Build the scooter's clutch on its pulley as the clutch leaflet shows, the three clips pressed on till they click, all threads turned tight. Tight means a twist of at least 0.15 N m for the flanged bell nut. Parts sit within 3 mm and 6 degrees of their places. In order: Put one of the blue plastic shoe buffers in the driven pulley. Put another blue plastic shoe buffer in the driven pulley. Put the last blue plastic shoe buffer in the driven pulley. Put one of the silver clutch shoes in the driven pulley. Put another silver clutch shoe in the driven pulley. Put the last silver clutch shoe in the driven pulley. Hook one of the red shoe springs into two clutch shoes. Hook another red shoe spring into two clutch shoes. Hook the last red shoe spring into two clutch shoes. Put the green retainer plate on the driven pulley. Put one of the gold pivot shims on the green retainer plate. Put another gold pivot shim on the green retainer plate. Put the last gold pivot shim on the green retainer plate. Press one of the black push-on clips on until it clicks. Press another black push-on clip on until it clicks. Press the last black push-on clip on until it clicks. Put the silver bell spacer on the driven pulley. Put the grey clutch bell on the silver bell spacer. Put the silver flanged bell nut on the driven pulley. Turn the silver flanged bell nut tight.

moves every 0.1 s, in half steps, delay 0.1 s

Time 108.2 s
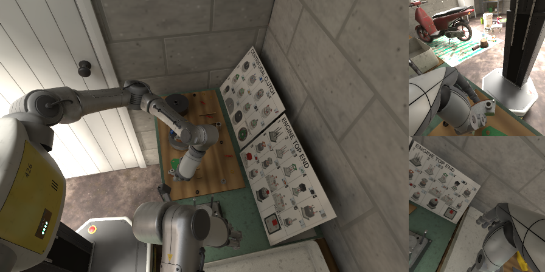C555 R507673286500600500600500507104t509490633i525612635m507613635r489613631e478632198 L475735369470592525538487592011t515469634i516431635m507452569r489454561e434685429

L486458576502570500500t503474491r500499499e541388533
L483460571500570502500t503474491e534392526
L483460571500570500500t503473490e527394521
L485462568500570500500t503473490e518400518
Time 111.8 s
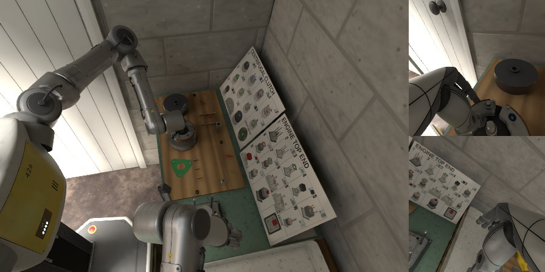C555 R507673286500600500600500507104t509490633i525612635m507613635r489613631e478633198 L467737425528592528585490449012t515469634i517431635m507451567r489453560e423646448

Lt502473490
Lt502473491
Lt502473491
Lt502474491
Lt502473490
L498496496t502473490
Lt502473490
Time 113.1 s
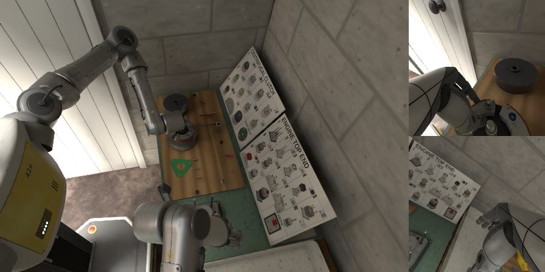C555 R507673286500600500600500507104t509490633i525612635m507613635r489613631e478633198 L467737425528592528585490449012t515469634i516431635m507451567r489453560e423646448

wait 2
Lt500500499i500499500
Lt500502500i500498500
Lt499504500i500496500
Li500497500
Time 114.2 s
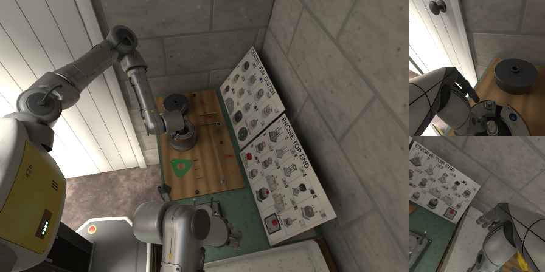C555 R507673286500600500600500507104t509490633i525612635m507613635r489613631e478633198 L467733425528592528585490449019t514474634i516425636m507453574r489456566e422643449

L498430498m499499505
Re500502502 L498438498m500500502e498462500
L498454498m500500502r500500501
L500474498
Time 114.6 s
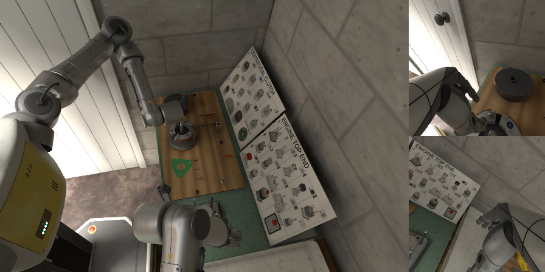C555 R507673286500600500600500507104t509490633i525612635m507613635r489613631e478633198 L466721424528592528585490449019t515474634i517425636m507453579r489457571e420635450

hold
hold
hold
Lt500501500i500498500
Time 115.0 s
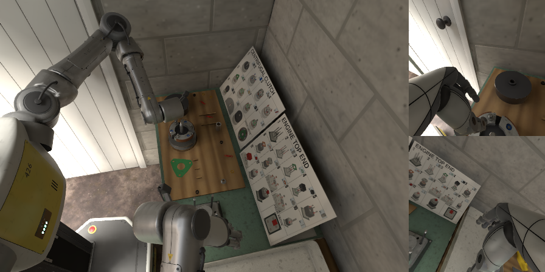C555 R507673286500600500600500507104t509490633i525612635m507613635r489613631e478633198 L467719424528592528585490449019t515474634i517424636m507453580r489457571e420634450

Lt498508502i499489502
Lt496521502i499476501
Lt495530500i500472499
Lt496527497i501475497
hold
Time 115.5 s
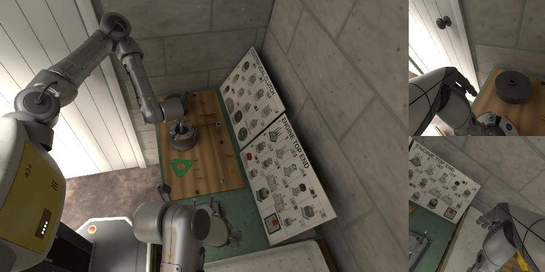C555 R507673286500600500600500507104t509490633i525612635m507613635r489613631e478633198 L467719424528592528585490449057t510499636i516398636m507453580r489457571e420634450

hold
hold
Lt500501500
hold
hold
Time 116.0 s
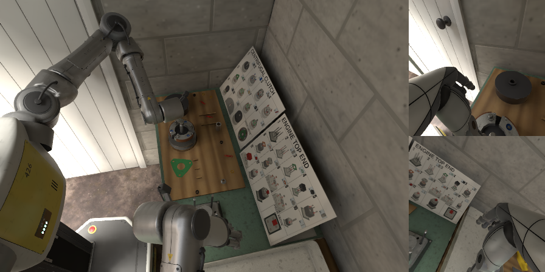C555 R507673286500600500600500507104t509490633i525612635m507613635r489613631e478633198 L467719424528592528585490449074t509510633i517388634m507453580r489457571e420634450

hold
hold
hold
L513488508t501496501i500507501
L529484519502498502500t501492501i499511501
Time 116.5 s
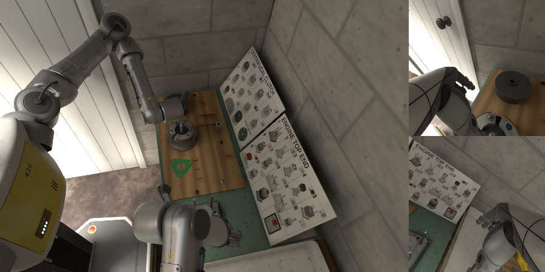C555 R507673286500600500600500507104t509490633i525612635m507613635r489613631e478633198 L467718425528592528585490449072t509509633i517390635m507453580r489457571e420634450

L546496530502494502500t502490501i500513501
L557518537502488502500t502490500i500511500
L564530540504484501500t502491500i500510496
L564534540504482503500t502491497i500510493
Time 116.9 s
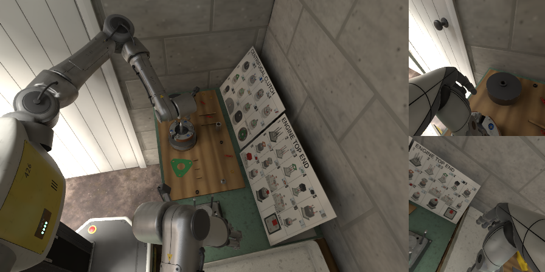C555 R507673286500600500600500507104t509490633i525612635m507613635r489613631e478633198 L478721433524592532589493455050t511496634i517406635m507453580r489457571e426637448

L561534539504482503500t502491494i500510490
L561532539506482503500t502490491i500510492
L562534541506480503500t502490491i500510495
L564534540504480503500t502490493i501510498
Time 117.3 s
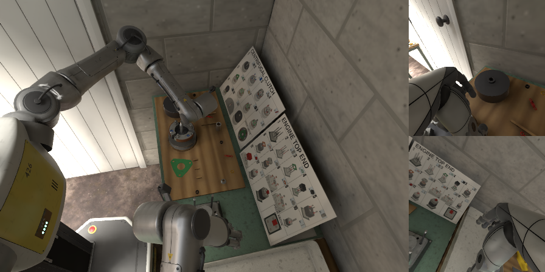C555 R507673286500600500600500507104t509490633i525612635m507613635r489613631e478633198 L491728442515591538595497468031t514483625i517420624m507453580r489457571e436644442

L563534538504482501500t502491497i501506500
L563534538504484501500i501505500
L561536539504486501500t501496500i501505500
L557538537504488501500t500496500i500504500
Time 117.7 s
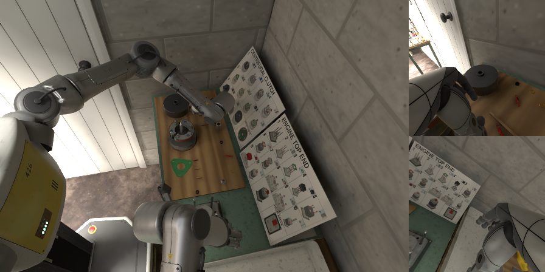C555 R507673286500600500600500507104t509490633i525612635m507613635r489613631e478633198 L504736451507591540598501480018t515475622i518428624m507453580r489457571e448654431

L542538527
L524534517t501495500
L509520507t500498499i500503499
Lt500493498i501509497m500500498r500500498
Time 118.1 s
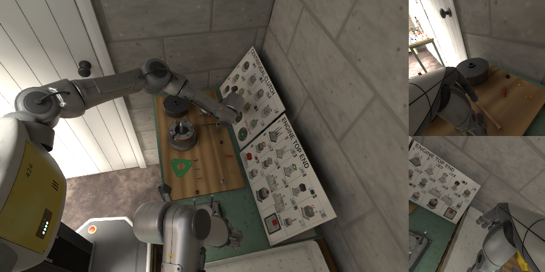C555 R507673286500600500600500507104t509490633i525612635m507613635r489613631e478633198 L510743455506591542599502483013t516470622i518430624m507453580r489457571e455661422

L498498498t500498500i500501500m500499500r500500501
Li500498501m500500501r500500501
R498500498 L498500498
R498510498e500512500 L498508498e509512489
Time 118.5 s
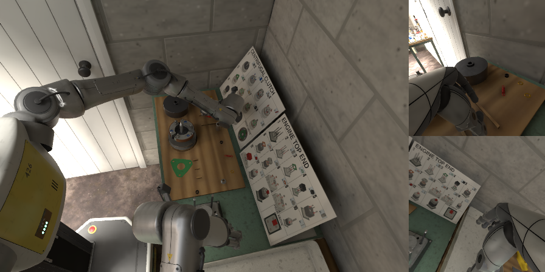C555 R507673286500600500600500507104t509490633i525612635m507613635r489613631e478633198 L511743455506591542599501483010t517468622i518431624m507453580r489457572e455661422

R498524498e500526500 L498524498e511526489
R498538498e500542500 L498536496e509542489
R498538498e500544500 L498536496e507546491
R498528498e500534502 L498526498e505536493
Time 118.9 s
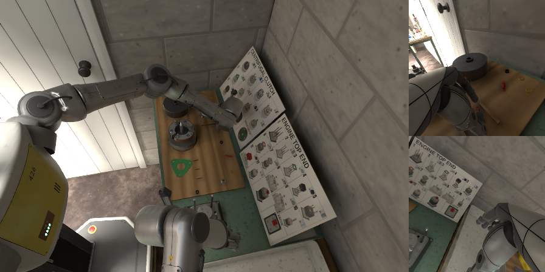C555 R507680286500600500600500507104t509490633i525612635m507613635r489613631e478639198 L511750455506591542599501483010t517468622i518431624m507453580r489457572e455667422

Le503520496
hold
hold
hold
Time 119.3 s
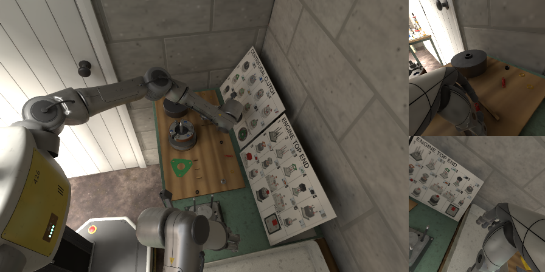C555 R507681286500600500600500507104t509490633i525612635m507613635r489613631e478641198 L510752455507591542599501483010t517468622i518431624m507453580r489457572e455669422

hold
L498510498500498500500
L496518501500496500500
L496514499500496500500
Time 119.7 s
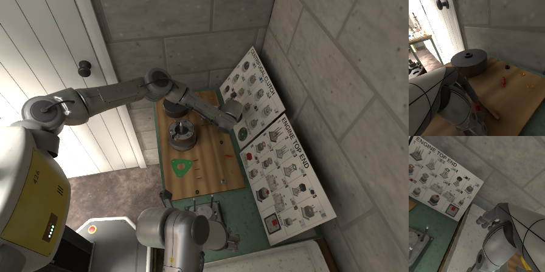C555 R507681286500600500600500507104t509490633i525612635m507613635r489613631e478641198 L510754455506591542599501484010t517468622i518431624m507453580r489457572e456671421

hold
L496500499
hold
Lt500499501i500502500
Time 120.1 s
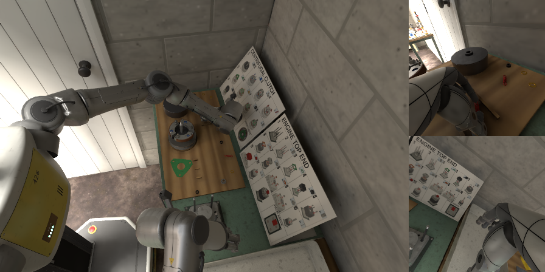C555 R507681286500600500600500507104t509490633i525612635m507613635r489613631e478641198 L510755455506591542599501485010t517468622i518431624m507453580r489457572e456671420

Li500501499
Lt500497499i500504498m500500498r500500498
Lt500496499i500505499m500500496r500500497
L498498498500498500500r500500497
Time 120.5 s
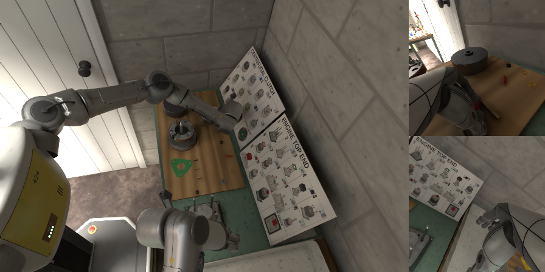C555 R507681286500600500600500507104t509490633i525612635m507613635r489613631e478641198 L510755456506591542599501485006t517466621i519434622m507453578r489457570e456672420

L504498498500492500500t500498500i500502500m500500496r500500497
L508498497500482500500t500498500i500502500m500500497r500500497
L506500497500474500500m500500497r500499497
L496500497500470500500t500497499i500503499m500499498
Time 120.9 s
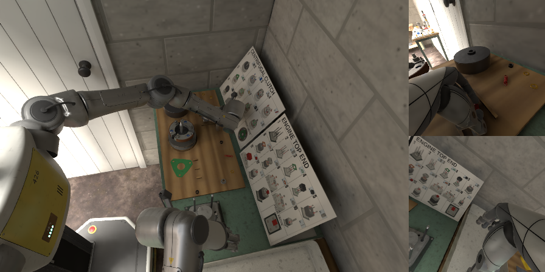C555 R507681286500600500600500507104t509490633i525612635m507613635r489613631e478641198 L511755456501591542600501496004t517465622i519435623m507453574r489456566e460675413

L485502496500474502500m500499498r500499498
L481500494502480500500e535536411
L483498494502488500500t500497500e512506470
L483498496
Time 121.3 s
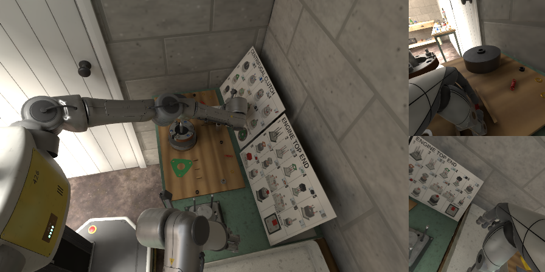C555 R507681286500600500600500507104t509490633i525612635m507613635r489613631e478641198 L510755455494591542599501511005t517466622i519436623m507452572r489455564e466680400

L480498499
L479498497
L477498497
L473498495
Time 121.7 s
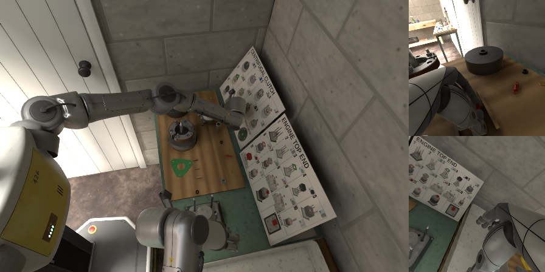C555 R507681286500600500600500507104t509490633i525612635m507613635r489613631e478641198 L507755455494590542599501511005t517465622i519436623m507452572r489455564e462674411

L469498496
L467496496i500501500
L461496495m500500501
L459496495t500499500m500500502r500500501
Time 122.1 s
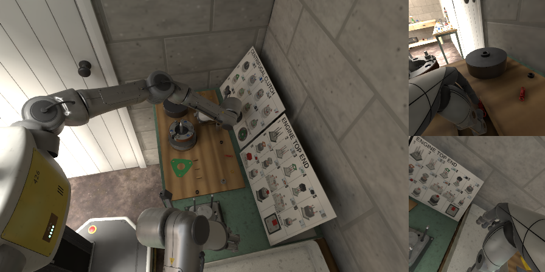C555 R507681286500600500600500507104t509490633i525612635m507613635r489613631e478641198 L501755454494590542599501511004t517464622i519436623m507452572r489455564e455669421

L461496495r500500502
L469496496i500500501m500500503r500500503
L475498495r500501503
L479498497m500500503
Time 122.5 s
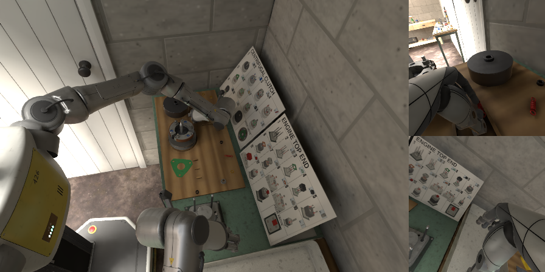C555 R507681286500600500600500507104t509490633i525612635m507613635r489613631e478641198 L495755454494590542599501511004t517464622i519436624m507453575r489456567e450666428

L483498496i500499500
L488498498t500501501i500498500m500500502r500500504
Lm500500502
L496496499t500501500m500500502
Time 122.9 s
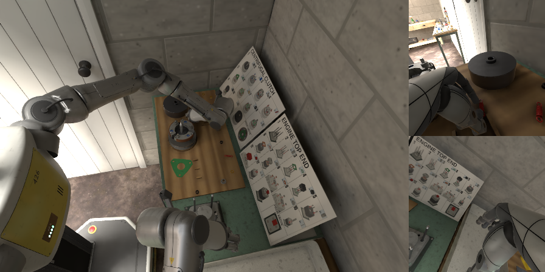C555 R507681286500600500600500507104t509490633i525612635m507613635r489613631e478641198 L493755453494591542599501511005t517464623i519434624m507453578r489456571e448666430

Lm500500502
Lm500500502
hold
L498496498t499504500i499497500
hold
L498494498
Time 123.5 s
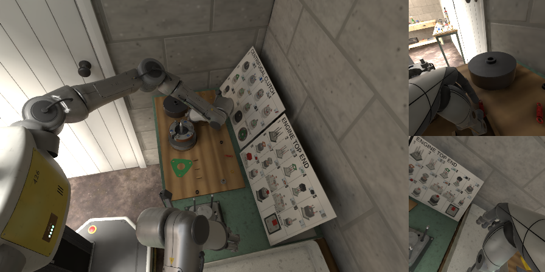C555 R507681286500600500600500507104t509490633i525612635m507613635r489613631e478641198 L493755453494591542599501511008t517466622i518432624m507453580r489456572e448666430

hold
L498494498
L498494498
L498486498496488499500
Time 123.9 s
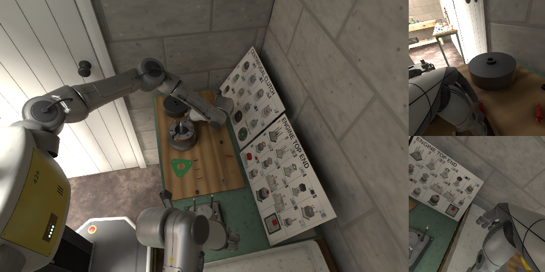C555 R507681286500600500600500507104t509490633i525612635m507613635r489613631e478641198 L493754454494591542599501511011t517468622i518430624m507453580r489456572e448665430

L500474498492468497500
L500470502485452496500
L500474502483444496500
L499478504483438494500
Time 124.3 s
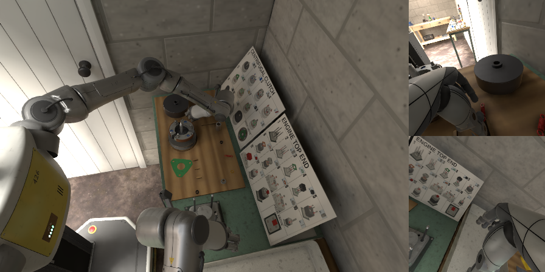C555 R507681286500600500600500507104t509490633i525612635m507613635r489613631e478641198 L493750453487594533594501535011t517469622i518430624m507453580r489456572e450665429

L499480504483436490500
L497480504484436488500
L495480505486438486500
L493480505488438485500e480486519
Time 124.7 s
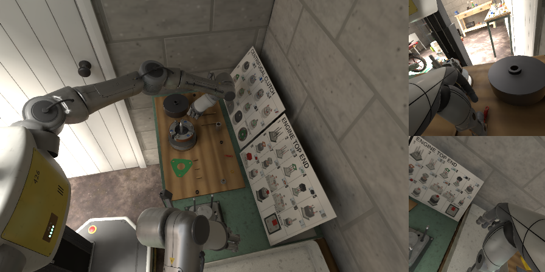C555 R507681286500600500600500507104t509490633i525612635m507613635r489613631e478641198 L493747454483597515569502572011t517469622i518430624m507453580r489456572e450666429

L490480503488438483500
L491478505490438481500
L489478505492438481500
L489490505494444483500
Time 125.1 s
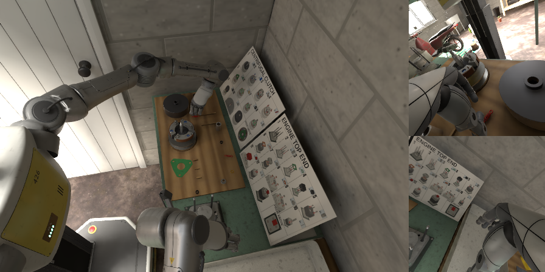C555 R507681286500600500600500507104t509490633i525612635m507613635r489613631e478641198 L493743455491600501532502595011t517469622i518430624m507453580r489456572e437661440

L490506501496454484500
L496512499499470490500
L498506498499486494500
hold
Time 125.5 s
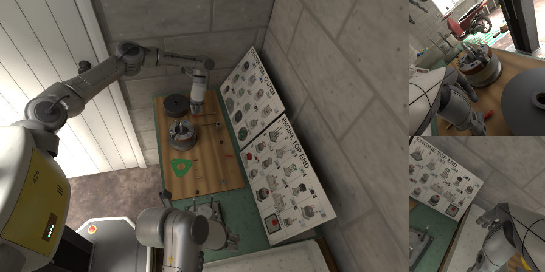C555 R507681286500600500600500507104t509490633i525612635m507613635r489613631e478641197 L492745456499600498504502600011t517469622i518430624m507453580r489456572e428659446

hold
hold
hold
hold
L496498497
